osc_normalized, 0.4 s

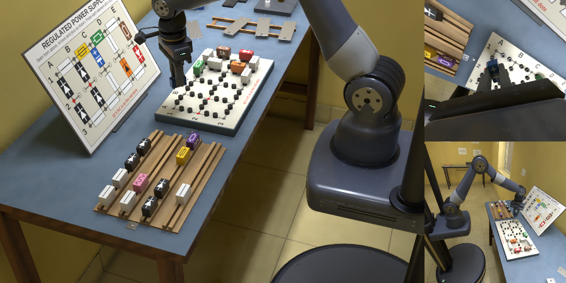R 571 -63 104, -1 0 -100, 73 -69 0, 19. Base. Camera 6 1090 909, 30 -72 -62, -94 -35 -4

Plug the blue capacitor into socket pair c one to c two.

[-0.049, -0.302, -0.003, -0.008, -0.010, -0.448, 0.82, 0.000, 0.000, 0.000]
